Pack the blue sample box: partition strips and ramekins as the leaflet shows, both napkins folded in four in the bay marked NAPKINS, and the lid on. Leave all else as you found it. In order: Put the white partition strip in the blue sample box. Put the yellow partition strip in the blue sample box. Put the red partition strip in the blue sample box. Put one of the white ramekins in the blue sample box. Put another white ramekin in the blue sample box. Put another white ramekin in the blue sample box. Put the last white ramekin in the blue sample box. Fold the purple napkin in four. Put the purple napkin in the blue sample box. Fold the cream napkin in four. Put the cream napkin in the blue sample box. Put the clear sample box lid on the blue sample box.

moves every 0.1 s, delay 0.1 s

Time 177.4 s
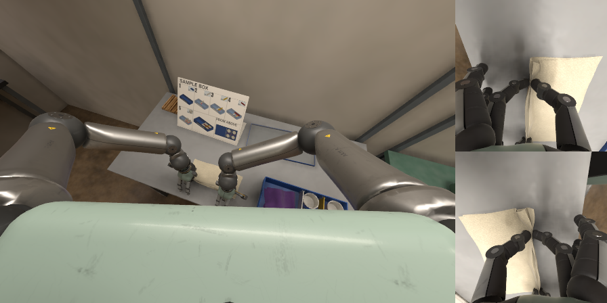C561 R502701296500600501458501409000t500491644i523577645m500508647r477584643e566594309 L453701315500600500540500592000t500508644i523423645m500491646r477423645e396581305

hold
L500499499
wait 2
Rt500514493i500501500m500476487 Li500499500
Rt500508495i500506498m500484491 Lt500492496i500493497m500516492r500493497
Rt500498499i500514493m500498497r500511492 Lt500503499i500484491m500502498r500486493
Rt500490501i500519489m500509500r500517487 Lt500510500i500481489m500492500r500482489
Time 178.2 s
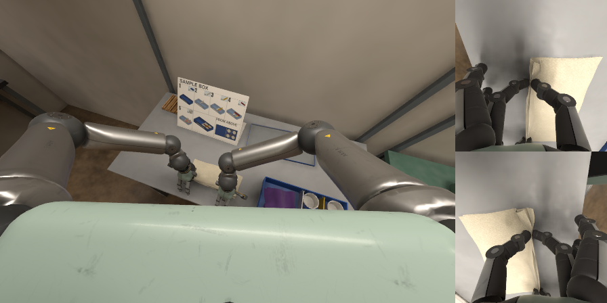C561 R502700296500600501458501409000t500491644i523579644m500508647r477584643e566594310 L453701315500600500540500592000t500508644i523420644m500491646r477421644e396580305

Rt500489502i500516489m500511501 Lt500511501i500484489m500490501
Rt500491501i500512491 Lt500510501i500489492r500488491
Ri500505496r500507494 Lt500505501
Rt500498500m500501500r500506495 Lm500499500r500495496
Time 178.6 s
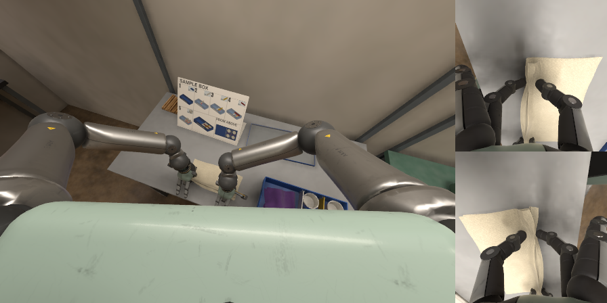C561 R502700296500600501458501409017t500482645i523598633m500517647r477596635e566594310 L453701315500600500540500592017t500518645i523402633m500483646r477403633e396580305

Ri500503497r500506495 Li500496496
Rr500506494 Li500497497
Ri500501499r500503497 Lr500499499
Rr500502498 Li500498498
